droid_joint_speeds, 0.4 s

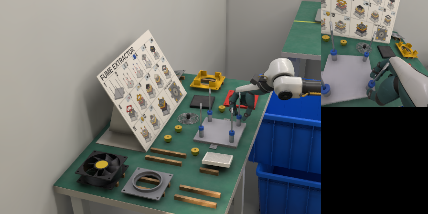R joints -10 17 106 -6 -59 60, 415 -353 55, 22 17 -96, 71 -71 3, 27, tips 15 25 124, 24 68 125, 6 68 125, -10 40 65, -21 40 59. Torso joints 438. Base. Camera 483 1024 893, 13 -85 -50, -99 -12 -6

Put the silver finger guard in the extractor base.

[-0.21, 0.56, 0.07, 0.33, 0.03, 0.17, 0.71, 0.000, 0.000, 0.000, 0.000, 0.000, 0.000, 0.000, 0.000, 0.000, 0.000, 0.000, 0.000, 0.001, -0.002, 0.004, 0.000, 0.000, 0.000, 0.000]
